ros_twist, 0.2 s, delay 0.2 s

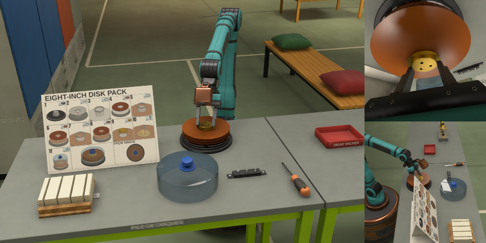R 586 -38 84, 49 -3 -87, 6 100 0, 55. Base. Camera 1937 138 814, -87 -18 -47, -18 98 -3

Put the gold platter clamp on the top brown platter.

twist: {linear: {x: 0.001, y: 0.002, z: -0.002}, angular: {x: 0.00, y: 0.00, z: 0.00}}
gripper: {position: 0.045}
cmd_vel: {linear: {x: 0.000, y: 0.000}, angular: {z: 0.00}}
